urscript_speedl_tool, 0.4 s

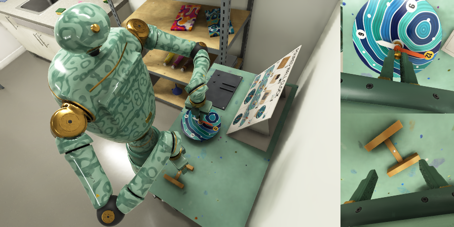R -113 804 291, -2 100 0, -61 -1 79, 80. L -1 803 514, 1 100 0, 89 -1 -46, 13. Base. Camera 903, -15 82 56, 98 18 0

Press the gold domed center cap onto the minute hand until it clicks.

speedl(in_tool([0.000, 0.000, 0.000, 0.00, 0.00, 0.00]), a=5) # right
rq_move(69) # right
speedl(in_tool([0.002, 0.000, 0.026, 0.00, 0.00, 0.00]), a=5) # left
rq_move(255) # left
set_base([0.000, 0.000, 0.000])
